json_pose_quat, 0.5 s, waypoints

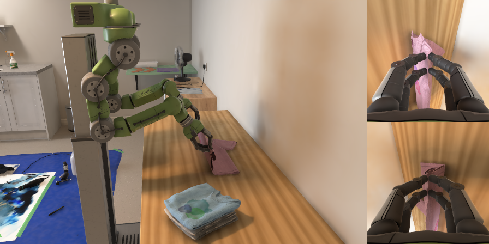R 425 -162 141, 62 0 -79, -79 1 -62, 0, tips 18 -7 147, 18 9 147, -18 7 147, -18 -9 147. L 428 201 142, 62 0 -79, 79 -1 62, 0, tips 19 6 148, 18 -10 147, -18 -8 147, -18 8 148. Base. Camera 168 -1335 688, 11 93 -34, 99 -12 -1
{"right": {"position": [0.425, -0.162, 0.141], "rotation": [0.230, -0.667, 0.670, -0.231], "gripper": 0.000, "thumb": [0.018, -0.007, 0.147], "index": [0.018, 0.009, 0.147], "middle": [-0.018, 0.007, 0.147], "ring": [-0.018, -0.009, 0.147]}, "left": {"position": [0.428, 0.201, 0.142], "rotation": [0.231, 0.672, 0.664, 0.232], "gripper": 0.000, "thumb": [0.019, 0.006, 0.148], "index": [0.018, -0.010, 0.147], "middle": [-0.018, -0.008, 0.147], "ring": [-0.018, 0.008, 0.148]}, "base": [0.000, 0.000, 0.000]}

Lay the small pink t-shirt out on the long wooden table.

{"right": {"position": [0.340, -0.161, 0.062], "rotation": [0.206, -0.674, 0.679, -0.206], "thumb": [0.018, 0.019, 0.132], "index": [0.018, -0.026, 0.124], "middle": [-0.018, -0.030, 0.123], "ring": [-0.018, 0.027, 0.124]}, "left": {"position": [0.343, 0.202, 0.063], "rotation": [0.207, 0.678, 0.674, 0.209], "thumb": [0.019, -0.022, 0.131], "index": [0.018, 0.028, 0.123], "middle": [-0.018, 0.028, 0.123], "ring": [-0.018, -0.029, 0.122]}}
